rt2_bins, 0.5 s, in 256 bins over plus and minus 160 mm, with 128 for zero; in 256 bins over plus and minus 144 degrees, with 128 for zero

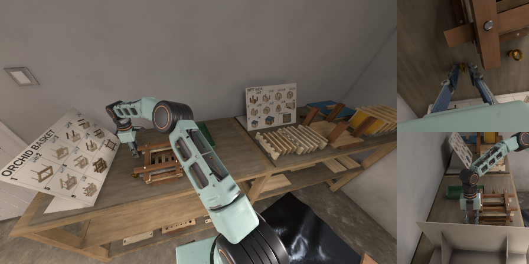R 581 353 50, 0 0 -100, -100 -2 0, 28. Base. Camera 3 116 630, 75 -17 -64, -22 -98 0

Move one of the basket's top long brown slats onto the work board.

0 128 129 176 128 128 128 203 128 128 128
